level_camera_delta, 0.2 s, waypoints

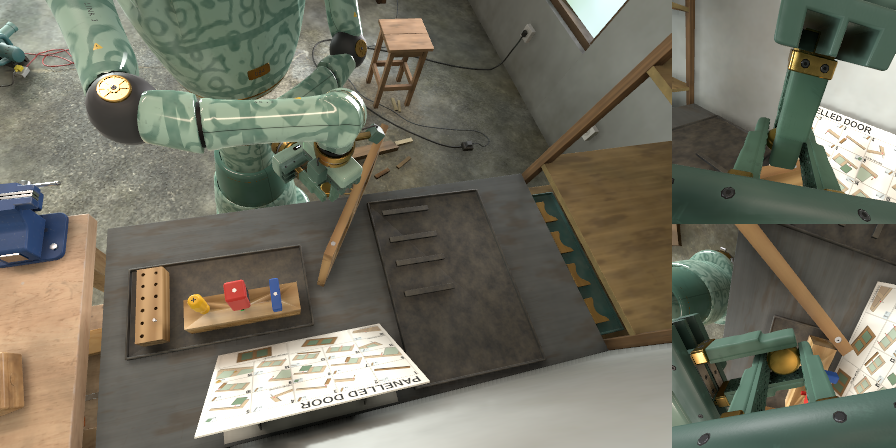R 51 617 371, 1 100 0, 65 -1 -76, 30. L 53 618 369, 64 1 -77, -77 0 -64, 30. Base. Camera 961, 10 90 43, 99 -11 0

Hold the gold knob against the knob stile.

R500499500500500501520 L500500500500500500471 B500500500
